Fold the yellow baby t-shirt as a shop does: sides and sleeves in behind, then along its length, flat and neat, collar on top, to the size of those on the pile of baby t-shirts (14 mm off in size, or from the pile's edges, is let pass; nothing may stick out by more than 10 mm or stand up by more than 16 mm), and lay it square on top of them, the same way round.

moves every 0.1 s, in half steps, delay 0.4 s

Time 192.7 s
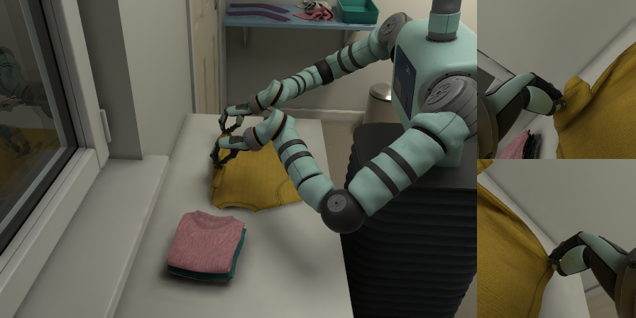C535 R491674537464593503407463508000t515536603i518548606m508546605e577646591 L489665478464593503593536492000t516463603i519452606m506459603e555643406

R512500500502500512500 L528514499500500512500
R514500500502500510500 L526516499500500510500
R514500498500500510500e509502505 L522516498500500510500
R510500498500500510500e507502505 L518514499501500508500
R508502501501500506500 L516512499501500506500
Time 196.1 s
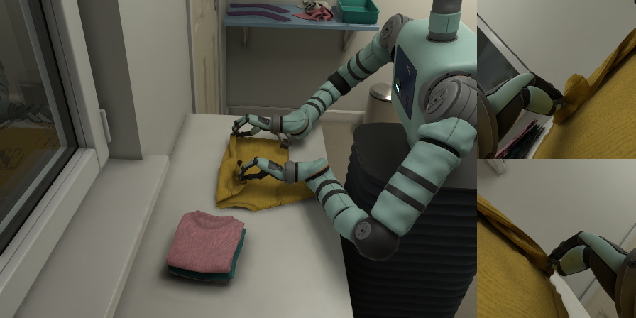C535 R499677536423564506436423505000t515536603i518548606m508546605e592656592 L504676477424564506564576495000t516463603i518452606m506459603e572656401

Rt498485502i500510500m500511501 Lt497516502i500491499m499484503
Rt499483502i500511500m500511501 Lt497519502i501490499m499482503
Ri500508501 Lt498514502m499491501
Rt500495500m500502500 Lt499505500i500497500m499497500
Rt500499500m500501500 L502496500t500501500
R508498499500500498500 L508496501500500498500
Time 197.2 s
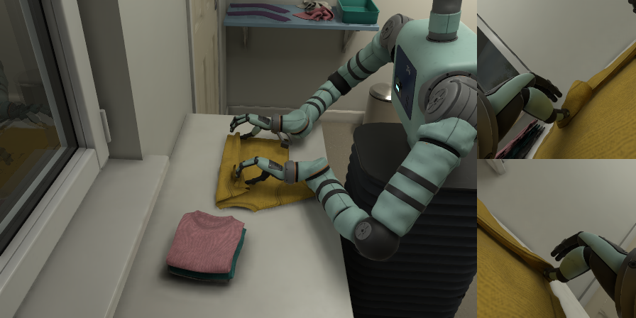C535 R499677536424565506435424505026t513520604i518558605m503559606e593656592 L505676477425565506565576495026t513480604i518442605m503441605e573656401

R534492496499500482500e510498508 L540492497497500482500
R536488498498500478500e510498508 L542486497498500478500
R538482497498500474500e507500505 L546480494499500474500
R538476497497502470500e504500501 L550476493499500470500
R540470497498502468500 L548470496496500466500
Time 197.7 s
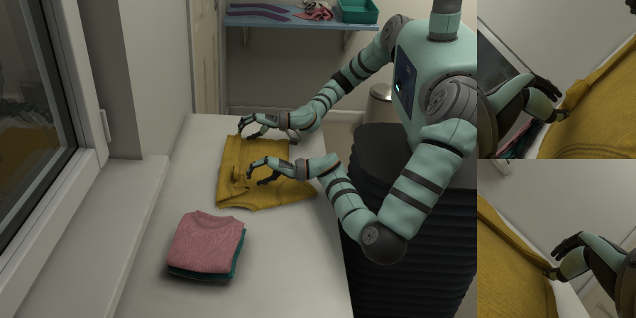C535 R507676535431573506428431506026t513520604i518558605m503559606e596656594 L514676476431573506572569494026t513480604i518442605m503442605e577657398

R540468495498500464500 L546466496496500464500
R538472495497500462500 L542468495496498464500
R536474498498500464500e487514474 L538472495496498464500
R530478497496500468500e485514472 L534476498498500468500
R522484496497500472500e487514470 L526482499498500474500e520526557
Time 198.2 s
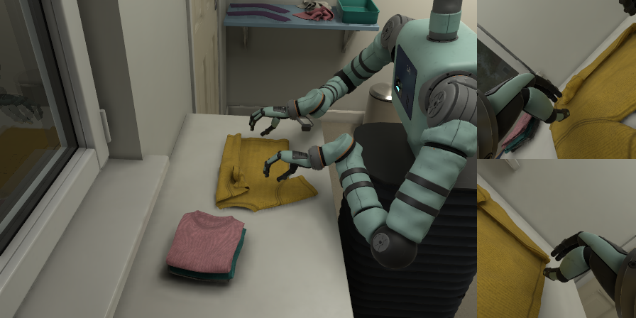C535 R518671535454589504412453508026t513520604i518558605m503559606e597657594 L527670475454589504589546492026t513480604i518442605m503442605e583662401

R514490498499500484500 L516490497497500484500
hold
L502498500
hold
hold
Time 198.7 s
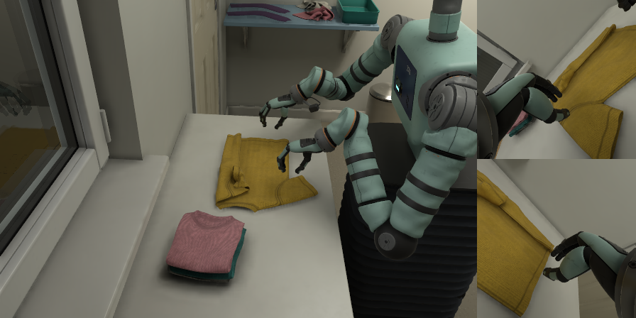C535 R527666534482598501402482508026t513520604i518558605m503559606e595660587 L537665474482598502598518492026t513480604i518442605m503442605e590669415

hold
R494498499500500498500t500501500i500499500m500499500 L492496501500500498500t500498500i500501500m500501500
R486498500499500496500t500503500i500497500m500497500 L480496501501500496500t501492498i500504499m501503499
R480496501499500494500t500504499i500497499m500498499 L470498503501500496500t500499500i500501500m500501500
R476496500499500494500t501512497i500492498m500496498 L466498504499500496500t501491498i500506499m500503499
R472498501501500494500t500503500i500498500m500497500 L462496503499500494500t500502501i500500501m500501501
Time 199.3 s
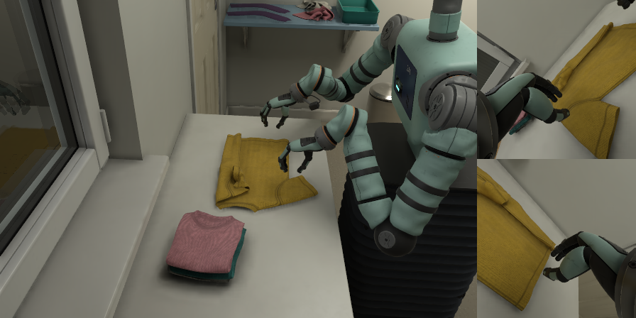C535 R527666534482598501402482508026t513520604i518558605m503559606e594660587 L537665474483599501598517492026t513480604i518442605m503442605e589670416

R468500502501500492500t500507499i500495499m500497500 L458496503499500492500t500499500i500501500m500501500e466488512
R466498502499500492500t499496502i500501501m500500501 L454498504501500494500t501488497i500508498m500505499e459484509
R464498502499500492500t500500501i500498500m500496500 L450498505501500494500t499498501i500504500m500504500e459484507
R462500501499500492500t500504499i500497499m500497499 L448498503499500492500m500504501e457482511
R460500501499500494500t500501500i500499500m500498500 L446496505499500492500t499500500i500501500m500501500e457478510
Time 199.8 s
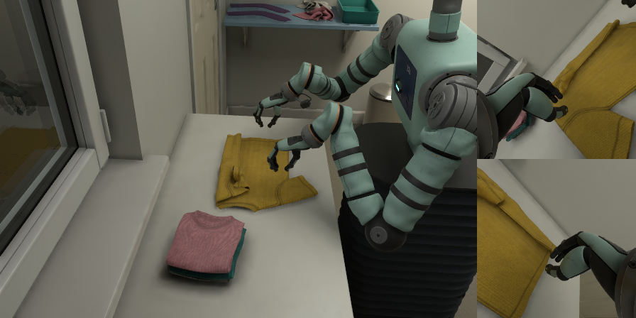C535 R520667534489599501401489508013t513528603i517553605m503554605e588658584 L527665475489599501599511492017t513474603i518446605m503444605e582668420

R458502501499500494500t500503499i500499500m500499500 L444498506501500494500t500501501i500500501m500501500
R458502501501500492500t501512496i500493498m500496499 L444500506501500494500t501493498i500504499m500503499
R458504501501500494500t500499500i500500501m500501500 L444502504499500494500t502485495i499509497m500506498
R458508501499500494500t501507498i500496499m500497499 L442504504499500494500t500499500i500501500m500501500
R458512501499500494500t499494503i500503502m500500501 L444510506499500496500t499506502i500496501
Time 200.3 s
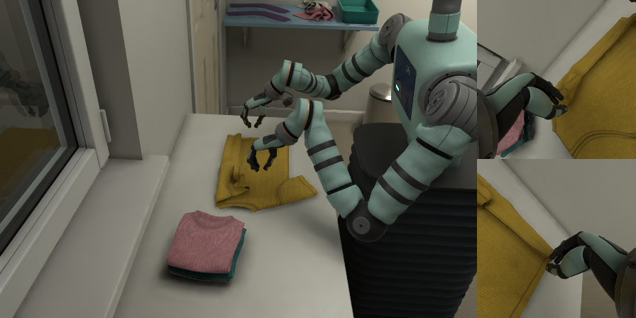C535 R508668535497600500400497508009t513529604i517550605m503551605e580655582 L511665476497600500600503492008t513470604i518450605m503449605e571662423

R462514501499500496500t500502500i500498499m500498500 L446516505501500496500
R474518501499500496500t499494502i500502501m500501501 L458520503501500496500i500498501
R484520501 L474524502500500498500
R492520501500500498500i500503501 L488528500500500498500
R498520500499500496500 L494528499499500496500
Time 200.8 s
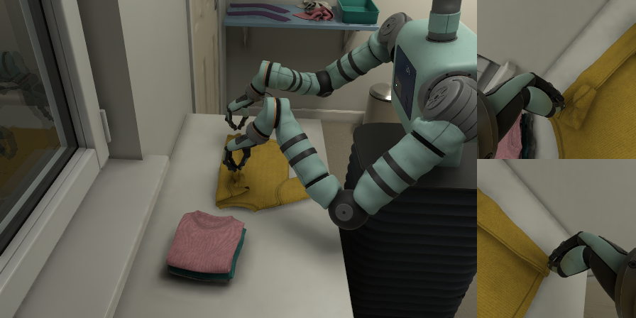C535 R497671535504600500400504508003t513533603i518548605m503549605e572650579 L497668478503600500600497492004t513468604i518452605m503451605e561656425

R500520498499500496500i500501500 L498526500499500496500
R502518500 L502522500
R508510499 L512514500
R512502500501500504500 L524504500502500502500e512508488
R516498499 L530498499501500504500
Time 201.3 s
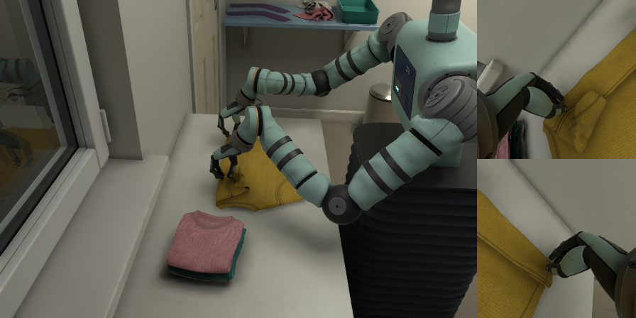C535 R493677535508600499401508508008t512529604i518550605m503550605e571650577 L491676478508600499599492492008t512471604i518450606m503451605e559654425

R516496497501500504500 L528498499501500506500
R516498497501500506500 L528500499501500506500
R514498500 L526498499501500504500
R514498500499500504500 L526498499501500504500
R514498500499500504500 L528500499501500504500
